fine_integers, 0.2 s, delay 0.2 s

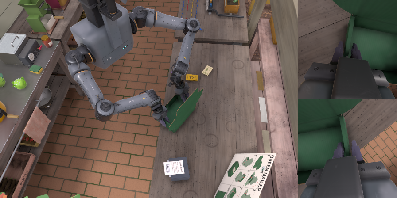R 520 -32 60, 45 3 -89, 9 -100 1, 26. L 498 202 60, 46 3 -89, 8 -100 0, 26. Base. Camera 995 -475 1408, -43 31 -85, 69 72 -9
51987,-3223,5974,-30384,-1358,-7273,2589,49819,20223,6031,-30365,-1239,-7334,2598,0,0,0

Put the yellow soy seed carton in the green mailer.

51976,-4781,10764,-29963,-4231,-6866,2589,49175,21969,10338,-30522,1875,-7217,6598,3,0,1
